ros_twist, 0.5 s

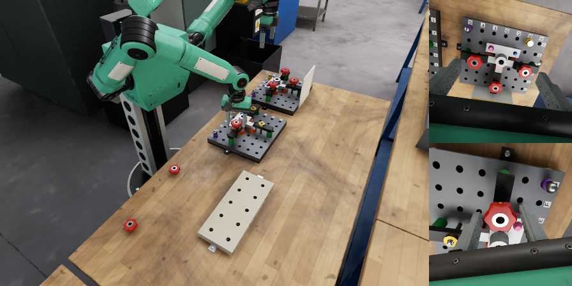R 526 36 110, 0 0 -100, -88 -47 0, 55. L 386 454 285, 0 -1 -100, -18 98 -1, 110. Base. Camera 1070 -683 824, -50 54 -67, 75 66 -4

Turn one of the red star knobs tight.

right_twist: {linear: {x: -0.002, y: 0.000, z: 0.000}, angular: {x: -0.01, y: 0.01, z: 2.10}}
right_gripper: {position: 0.055}
left_twist: {linear: {x: 0.000, y: 0.000, z: 0.000}, angular: {x: 0.00, y: 0.00, z: 0.00}}
left_gripper: {position: 0.110}
cmd_vel: {linear: {x: 0.000, y: 0.000}, angular: {z: 0.000}}
